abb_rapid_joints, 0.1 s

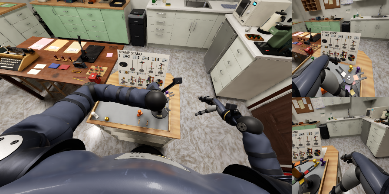R joints -23 37 14 130 50 -53 46, 425 -262 211, 21 63 -74, 95 -31 0, 96, tips 15 -12 123, 21 106 124, 4 106 125, -13 107 122, -28 104 102. L joints 58 16 -81 126 15 -114 133, 440 -27 271, 30 -41 -86, -80 -60 1, 96, tips 15 10 123, 23 -105 125, 6 -104 125, -10 -40 66, -21 -40 60. Torso joints 880. Base. Head 8 57. Camera 119 9 717, 54 8 -84, 14 -99 0
T_ROB_R: MoveAbsJ [-23.0,37.3,13.6,130.1,50.0,-53.3,45.7], vmax, fine, tool0;
T_ROB_R: g_MoveTo 96.0;
T_ROB_R: Set_thumb [15.0,-12.1,123.1];
T_ROB_R: Set_index [21.1,105.7,124.2];
T_ROB_R: Set_middle [4.0,106.3,125.3];
T_ROB_R: Set_ring [-12.5,106.7,121.6];
T_ROB_R: Set_little [-28.2,104.4,102.2];
T_ROB_L: MoveAbsJ [57.7,15.6,-81.0,126.0,14.8,-113.5,133.0], vmax, fine, tool0;
T_ROB_L: g_MoveTo 96.0;
T_ROB_L: Set_thumb [14.8,10.5,123.4];
T_ROB_L: Set_index [23.3,-104.8,124.6];
T_ROB_L: Set_middle [6.2,-104.4,125.4];
T_ROB_L: Set_ring [-9.9,-40.4,65.8];
T_ROB_L: Set_little [-21.2,-39.5,59.6];
Set_torso [879.6];
Set_base [0.0,0.0,0.0];
Set_head [8.0,57.2];

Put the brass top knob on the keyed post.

T_ROB_R: MoveAbsJ [-23.0,37.2,13.5,130.3,49.7,-53.5,45.9], vmax, fine, tool0;
T_ROB_R: Set_thumb [14.9,-12.0,123.1];
T_ROB_L: MoveAbsJ [56.9,20.9,-81.5,129.4,15.8,-110.7,130.2], vmax, fine, tool0;
T_ROB_L: g_MoveTo 74.1;
T_ROB_L: Set_thumb [14.7,-3.9,124.0];
T_ROB_L: Set_index [23.3,-92.8,125.6];
T_ROB_L: Set_middle [6.2,-92.4,125.4];
T_ROB_L: Set_ring [-9.9,-40.6,65.8];
T_ROB_L: Set_little [-21.7,-39.4,59.0];
